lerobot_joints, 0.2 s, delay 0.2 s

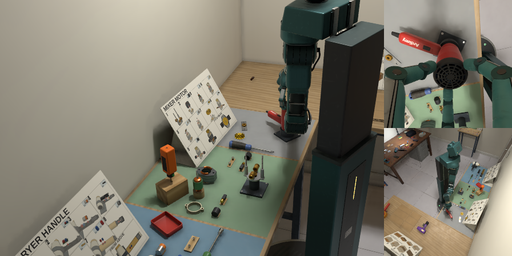R joints 55 8 131 22 -104 157, 306 -258 167, 0 0 -100, -93 36 0, 52, tips 0 -30 152, 32 18 152, -32 18 152. Torso joints 701. Base. Camera -738 1195 1134, 65 -55 -52, -68 -73 -8
{"j1.pos": 55.4, "j2.pos": 8.4, "j3.pos": 130.8, "j4.pos": 21.8, "j5.pos": -103.6, "j6.pos": 157.5, "grip.pos": 35, "thumb_x.pos": 0.0, "thumb_y.pos": -29.8, "thumb_z.pos": 152.0, "index_x.pos": 31.8, "index_y.pos": 18.4, "index_z.pos": 152.0, "middle_x.pos": -31.8, "middle_y.pos": 18.4, "middle_z.pos": 152.0, "t1.pos": 701.3, "forward.pos": 0.0, "left.pos": 0.0, "turn_left.pos": 0.0}

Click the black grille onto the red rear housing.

{"j1.pos": 55.4, "j2.pos": 8.8, "j3.pos": 131.2, "j4.pos": 21.9, "j5.pos": -104.2, "j6.pos": 157.8, "grip.pos": 37, "thumb_x.pos": 0.0, "thumb_y.pos": -30.9, "thumb_z.pos": 152.0, "index_x.pos": 33.3, "index_y.pos": 19.7, "index_z.pos": 152.2, "middle_x.pos": -33.5, "middle_y.pos": 19.8, "middle_z.pos": 152.1, "t1.pos": 701.6, "forward.pos": 0.0, "left.pos": 0.0, "turn_left.pos": 0.0}
